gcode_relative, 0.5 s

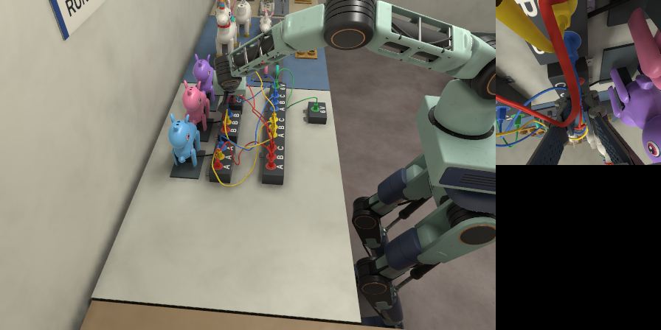R 665 -204 76, 14 -69 -71, 98 20 0, 11. Base. Camera 419 800 749, 13 -70 -70, -98 -19 1

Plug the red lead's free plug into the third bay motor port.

G91 G1 X-0.1 Y-0.3 Z-6.3 A0.0 B0.0 C0.0 S0.0
